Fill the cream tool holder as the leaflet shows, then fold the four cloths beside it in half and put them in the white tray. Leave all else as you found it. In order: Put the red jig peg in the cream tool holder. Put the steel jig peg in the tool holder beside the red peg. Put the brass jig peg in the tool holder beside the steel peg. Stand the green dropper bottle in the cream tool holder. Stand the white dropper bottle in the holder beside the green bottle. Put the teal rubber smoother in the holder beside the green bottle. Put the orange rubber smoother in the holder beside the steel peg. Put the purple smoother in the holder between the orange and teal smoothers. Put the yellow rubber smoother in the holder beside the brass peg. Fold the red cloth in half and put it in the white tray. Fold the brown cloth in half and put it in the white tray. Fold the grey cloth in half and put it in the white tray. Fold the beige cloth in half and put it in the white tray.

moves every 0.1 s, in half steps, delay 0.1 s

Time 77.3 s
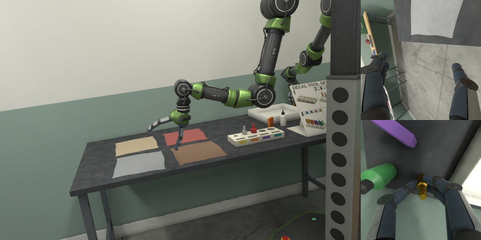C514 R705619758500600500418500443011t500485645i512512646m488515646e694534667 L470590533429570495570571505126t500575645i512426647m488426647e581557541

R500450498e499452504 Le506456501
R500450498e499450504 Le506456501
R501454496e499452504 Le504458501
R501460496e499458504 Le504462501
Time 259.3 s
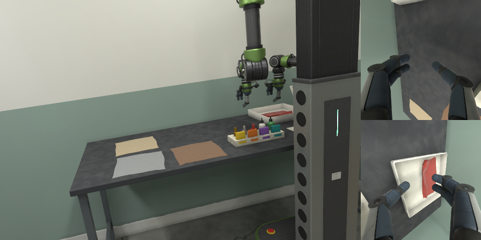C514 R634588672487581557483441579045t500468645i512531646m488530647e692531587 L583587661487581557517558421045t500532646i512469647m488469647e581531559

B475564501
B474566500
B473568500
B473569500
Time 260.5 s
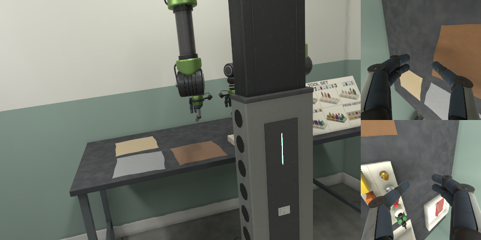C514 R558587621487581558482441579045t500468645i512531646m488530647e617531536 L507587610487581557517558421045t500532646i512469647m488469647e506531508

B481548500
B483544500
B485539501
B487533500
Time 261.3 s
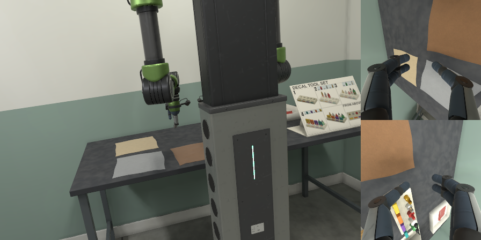C514 R530587602487581558482441579045t500468645i512531646m488530647e588531516 L479587591487581557518558421045t500532646i512469647m488469647e477531488

hold
hold
hold
hold
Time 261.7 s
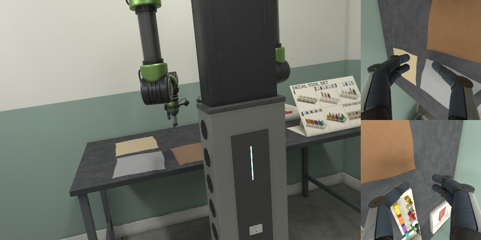C514 R530588602487581557482441579045t500468645i512531646m488530647e586531515 L479587591487581557517558421045t500532646i512469647m488469647e475531487

hold
hold
R499512494494500499500 L501512494494500499500
R503528493487500496500t500501500 L503528493487500496500t500499500i500501500m500501500
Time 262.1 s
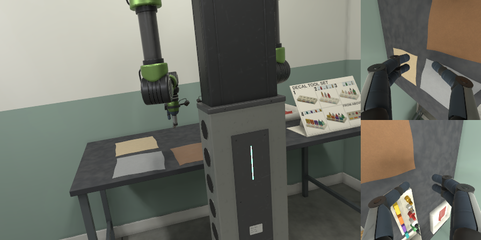C514 R530588602487581557482441579045t500468645i512531646m488531647e586531515 L479587590487581557517558421045t500532646i512469647m488469647e475531487

R505546491477500496500i500499500m500499500 L505546491479500495500
R505558491471500495500i500500501m500499500 L507558491473500494500
R506568487466500493500t500503500i500497500m500497500 L508568487466500493500t500499500i500501500m500501500
R504574485464500492500t500502500i500498500m500498500 L508574487464500492500
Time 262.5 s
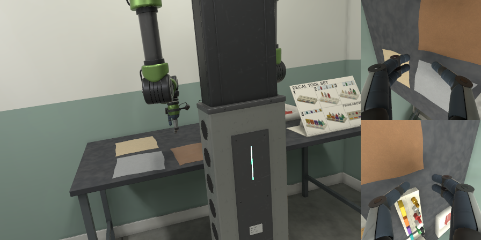C514 R530596600489588546481453586044t500469645i512530647m488530647e583531519 L480596589490588546519547414043t500531646i512470647m488470647e475531491

R505578483462500490500t500504499i500497499m500497499 L507578483462498490500t500496499i500503499m500504499
R505578483462500490500t500501500i500499500m500499500 L507580483462498490500t500498500i500502500m500502500
R506580485462498490500t500503500i500497500m500497500 L507582483460498490500t500496499i500503499m500503499
R504580487462500492500t500506499i500495499m500495499 L508580487462500492500t500501500i500499500m500499500
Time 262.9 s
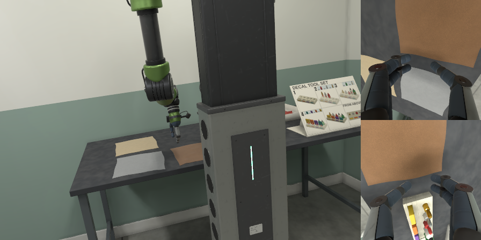C514 R531610597495597525479474594038t500472645i512528646m488527646e577530528 L481610586494597525522525406039t500528645i512472646m488473646e476531503

R503576491465500494500t500499500i500499500m500500501 L505576491466500493500t500501500i500501500m500500501
R501570496471500495500i500501500m500502500 L501570496473500494500i500500501m500500501
R502556498481500495500 L500558498481500495500
R502542498489500498500m500501500 L502542498
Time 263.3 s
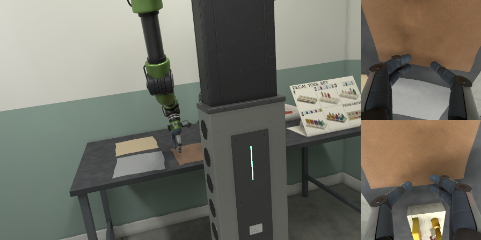C514 R531624596499600505478495597036t500473645i512526646m488527646e569527543 L482624584498600505522506403039t500528645i512473647m488473647e476528520

R501526496 L502526498496500499500
R501516496 L501514496
R501508496 L501508496
R502506498 L502506498
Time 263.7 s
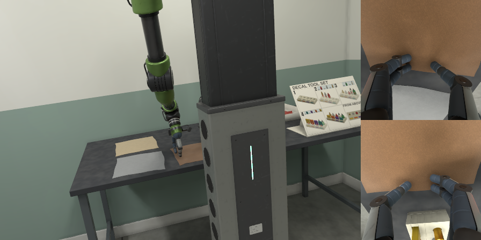C514 R532629595499600502478498597038t500472645i512527646m488527646e565524550 L482629584499600502522502403039t500529645i512473647m488473647e476525527

hold
L500504498
hold
Lm500500499
Lt500499501
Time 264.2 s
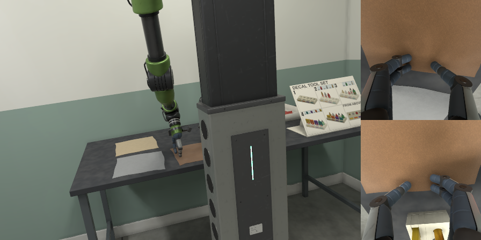C514 R532629596499600502478498597038t500471645i512527646m488527646e564523551 L482629584499600502523502403039t500529645i512473647m488473646e476525528

Rt500503500i500498500m500498500 Lt500497501i500502500m500502500
Rt500506499i500496499m500495499 Lt500495499i500505498m500505499
Rt500514496i500490497m500489497 Lt500488496i500511497m500510498
Rt500519494i500486496m500485496 Lt500483495i500514496m500513497
Rt500514496i500489498 Lt500488497i500510498m500510498
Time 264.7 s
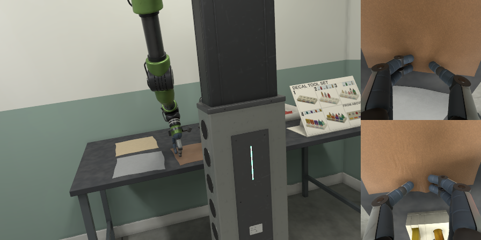C514 R532629596499600502478498597023t500480643i512520644m488521645e564523551 L482629584500600502523502403025t500521643i512480645m488478645e476525529

Rt500505500i500495500m500494500 Lt500496500i500504500m500506500
Rt500488505i500508503m500508503 Li500501501
Ri500510504 Lt500503502i500499502m500501501
Ri500508503m500509503 Lt500503502
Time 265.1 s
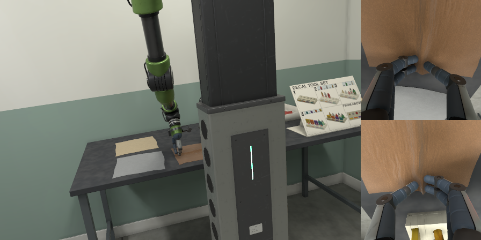C514 R532629596499600502478498597016t500483643i512517645m488516645e564524550 L482629584499600502522502403012t500514642i512486644m488484645e476525528

Ri500504501m500507502 Lt500503502i500499501m500501501
Rt500496502m500506502 Lt500503502i500499501m500501501
R500500500t500496502i500503501 L500500498
Rt500496501 L500500498t500502501
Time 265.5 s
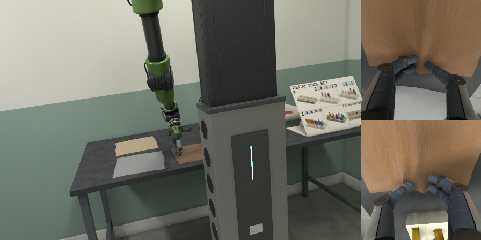C514 R532629596499600502478498597026t500478645i512522646m488521646e564524550 L482629584499600502522503403014t500516644i512485646m488484646e476525528

Rt500496501i500501500m500505501 Li500501500m500501500
Rt500496501i500499500
Rt500496501 Lt500501501
Rt500501501i500496500m500498501 Lt500500501i500501500m500502500
Rt500506498i500495498m500495498 L502502498t500497499i500504499m500505499
R501504496t500514495i500490496m500489496 L500504498t500492497i500507498m500509498
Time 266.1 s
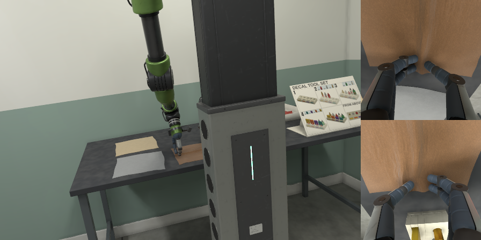C514 R532629596499600502478498597027t500478646i512521647m488523647e564524550 L482629584499600502522502403013t500515644i512486646m488484646e476525528

R501506496t500522490i500484494m500481493 Lt500486494i500512496m500513496
Rt500520491i500484495m500482494 L500504498m500512496
Rt500512495 Lt500493498
Rt500506499i500494499m500493499 L501502494t500496499i500505498m500505498
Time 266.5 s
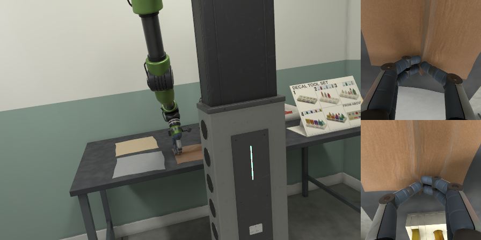C514 R532630596499600502478498597000t500494639i512509643m488510643e564523551 L482629585499600502522503403000t500508641i512492644m488491644e476524529

Ri500494498 Lm500506498
Rt500507498i500493498m500492498 Lt500495498i500506498
Ri500493498
Rt500513494i500488496m500487495 Lt500489495i500511496m500511496
L501504496t500486493i500513494m500513494
R502502498t500515492i500486494m500485494 Lt500484491i500515493m500515493
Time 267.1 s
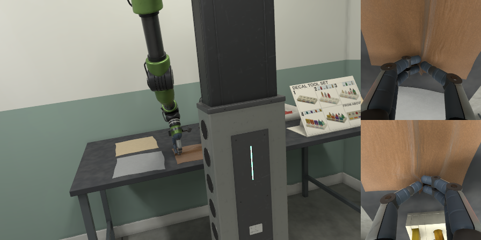C514 R532629596499600502478498597000t500494641i512509644m488510645e564523550 L482629585499600503522503403000t500507642i512492645m488491644e476524529

Rt500516492 Lt500484491i500516493m500515493
R502504498i500486494m500484493
L499504496t500484491
Ri500485494
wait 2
R502490498t500516491 L499490494500500502500
R502476498504500499500 L499476494502502502500
R502458498508502501500 L501460496509502503500
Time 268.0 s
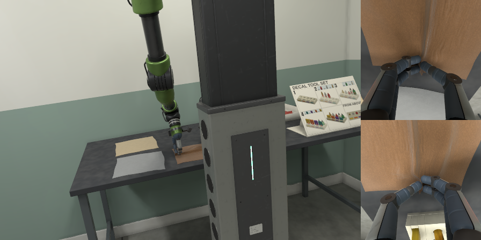C514 R532629596499600502478497597000t500494641i512509644m488510645e564524550 L482629585499600503522503403000t500507641i512492645m488492644e476525529

R501444496515502504500 L501446496515502504500m500514494
R501438494519502505500t500515492i500486493m500486494 L501438494519502505500i500516492
R501438494523500504500 L501438494521500505500
R501442496525500504500 L501440496523500504500
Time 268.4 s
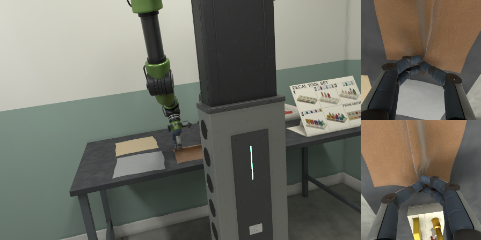C514 R531621596498600509479490597000t500496640i512507644m488507644e570528540 L482621584498600510521510403000t500507641i512492645m488493644e476528517

R502444498525500506500 L500444498525500506500t500484491i500516492
R502446498525500506500 L500444498525500506500
R502444500525500506500 L500446498525500506500
R502444500525500506500 L502444500525500506500
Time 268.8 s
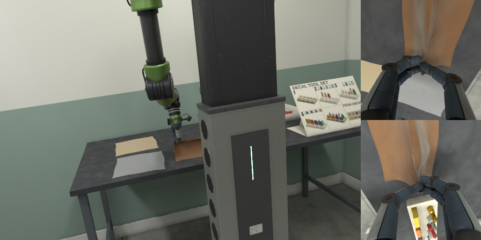C514 R532611595495597524479475595000t500496641i512507644m488507644e577530529 L482611584494597524521524405000t500507641i512493645m488494644e476531504

R502444502525500506500 L502444500525500506500
R505444503525500504500 L502442502525500506500
R503442506525500504500 L503444506525500506500
R504442512525500504500 L504442512525500506500
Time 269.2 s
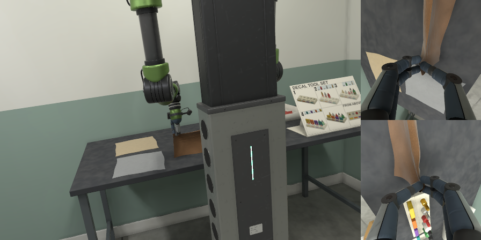C514 R532601596491592538480461590000t500496641i512507644m488507644e582531521 L482601585491592538520539410000t500507641i512493645m488494644e476531494

R505442521525500506500 L505442521525500504500
R510448537523500504500 L507448533523500504500
R512454549519500505500 L510454549519500503500
R514466561513500504500 L512466561515500504500
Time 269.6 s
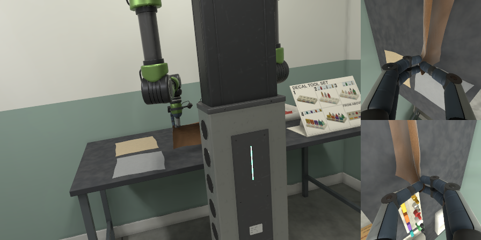C514 R532591600489585551482448583000t500496641i512507644m488507644e585531516 L483591589489585551518552417000t500507641i512493645m488494644e475531489

R515472568511500502500 L515472566
R518480572 L515480570506500501500
R516482572506500501500 L515480570506500501500
R515482570 L515482570506500501500
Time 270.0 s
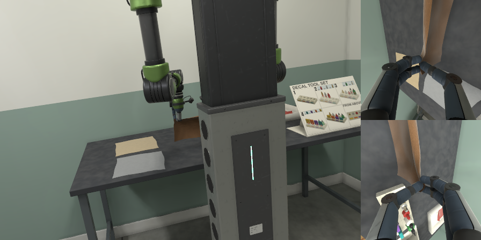C514 R535586612487581557483442580000t500496641i512507644m488507644e583531520 L485586600487581557517558420000t500507641i512493645m488494644e476531497

R515482570506500501500 L515482568506500501500
R517480570506500499500 L515482568504500501500t500484492
R517482570506500499500 L515482570504500501500
R517482570506500501500 L515482570504500501500m500514493
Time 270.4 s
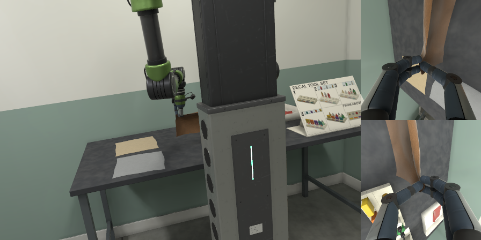C514 R537583624487580559483440578000t500496641i512507644m488507644e579531527 L488583613487579559517561422000t500507641i512493645m488494644e478530508

R515482570 L515482568504500501500
R514484565504500501500 L514482563504500501500t500484491
R513484557504500499500 L513484557504500501500
R511486543504500499500 L509488543
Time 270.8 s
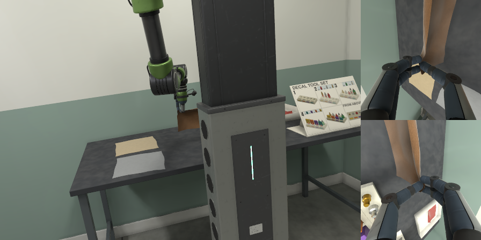C514 R540580637486578561483438576000t500496641i512507644m488507644e576529536 L491580625486578561517563424000t500506641i512493645m488494644e480528519

R507490531 L507490529504500499500
R505494515 L503494516
R501496506502500500500
hold
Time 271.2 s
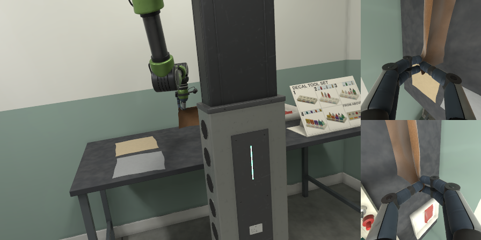C514 R541579644486577562483436575000t500496641i512507644m488507644e575528541 L492578632486577563517564425000t500506641i512493645m488494644e481526525

hold
hold
hold
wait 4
B502496500
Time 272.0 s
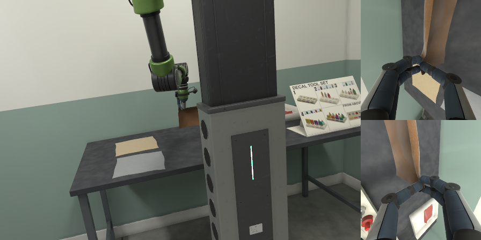C514 R541578644486577562483436575000t500496641i512507644m488507644e575528541 L492578632486577563517564425000t500506641i512493645m488494644e481526525

B504489500
B507482500
B510476500
B512470499
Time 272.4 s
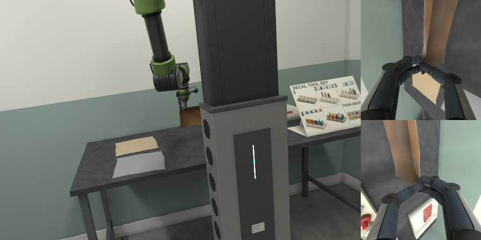C514 R544578646486577563483436575000t500496641i512507644m488507644e579528543 L495578634487576563517564425000t500506641i512493645m488494644e485526528

B514464499
B517458499
B519453499
L502498498 B521449499
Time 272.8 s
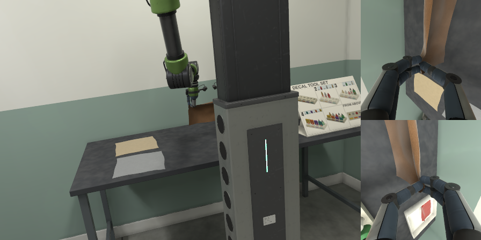C514 R558578656486577563483436575000t500496641i512507644m488507644e592528552 L509578644486577563517564425000t500506641i512493645m488494644e498526537

B522445499
B524441499
B525438499
B526435499
